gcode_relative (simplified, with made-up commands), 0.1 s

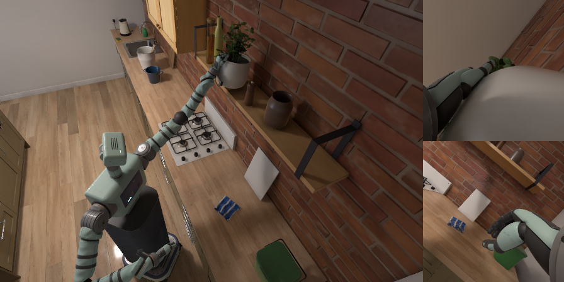R 398 -168 295, 22 52 -83, 54 64 54, 14, tips 13 26 105, 18 53 105, 3 53 105. L 401 705 981, 64 71 29, 17 24 -96, 0, tips 55 -81 67, 19 -36 52, 4 -33 54. Camera 697 -514 1590, -21 65 -73, 94 34 3

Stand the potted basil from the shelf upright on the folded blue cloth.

T2 G91 G1 X-0.5 Y-0.1 Z0.0
